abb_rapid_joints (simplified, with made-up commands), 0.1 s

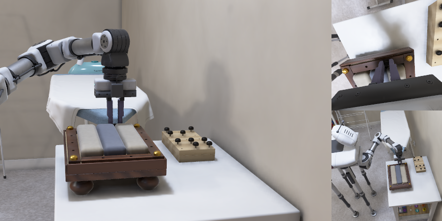R joints -64 103 71 123 68 98 27, 613 -2 101, 0 -1 -100, 100 1 0, 15. Torso joints 487. Base. Camera 464 -1185 384, 24 95 -20, 97 -24 2
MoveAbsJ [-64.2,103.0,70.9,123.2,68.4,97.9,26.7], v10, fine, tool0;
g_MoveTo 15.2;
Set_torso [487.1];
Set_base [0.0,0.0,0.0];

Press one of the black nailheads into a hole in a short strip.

MoveAbsJ [-64.3,102.8,71.3,123.5,68.9,97.6,26.7], v20, fine, tool0;
g_MoveTo 0.0;
